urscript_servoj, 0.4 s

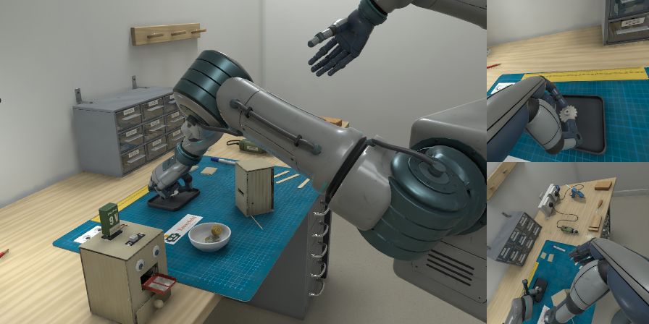R joints 148 58 72 116 77 85 -64, 503 -94 356, 41 76 -51, 57 -65 -50, 93, tips 15 -10 122, 21 103 119, 4 105 123, -13 105 119, -28 101 98. L joints 117 21 39 75 73 62 -76, 704 177 15, 21 -28 -94, -51 -85 14, 7, tips 17 -27 104, 18 -67 105, 7 -33 71, -7 -29 66, -17 -31 58. Torso joints 648. Camera -146 610 453, 74 -57 -35, -62 -79 -1
servoj([2.5867, 1.0064, 1.2561, 2.0288, 1.3501, 1.4767, -1.1218]) # right
rq_move(0) # right
set_thumb([0.015, -0.010, 0.122]) # right
set_index([0.021, 0.103, 0.119]) # right
set_middle([0.004, 0.105, 0.123]) # right
set_ring([-0.013, 0.105, 0.119]) # right
set_little([-0.028, 0.101, 0.098]) # right
servoj([2.0396, 0.3658, 0.6787, 1.3167, 1.2810, 1.0753, -1.3198]) # left
rq_move(235) # left
set_thumb([0.017, -0.027, 0.104]) # left
set_index([0.018, -0.067, 0.105]) # left
set_middle([0.007, -0.033, 0.071]) # left
set_ring([-0.007, -0.029, 0.066]) # left
set_little([-0.017, -0.031, 0.058]) # left
set_torso([0.648])

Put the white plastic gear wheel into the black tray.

servoj([2.5859, 1.0067, 1.2563, 2.0287, 1.3506, 1.4758, -1.1219]) # right
servoj([2.0240, 0.3633, 0.6757, 1.3128, 1.2702, 1.0615, -1.3018]) # left
rq_move(244) # left
set_thumb([0.017, -0.028, 0.103]) # left
set_index([0.019, -0.063, 0.104]) # left
set_middle([0.007, -0.033, 0.075]) # left
set_ring([-0.008, -0.029, 0.067]) # left
set_little([-0.017, -0.031, 0.062]) # left
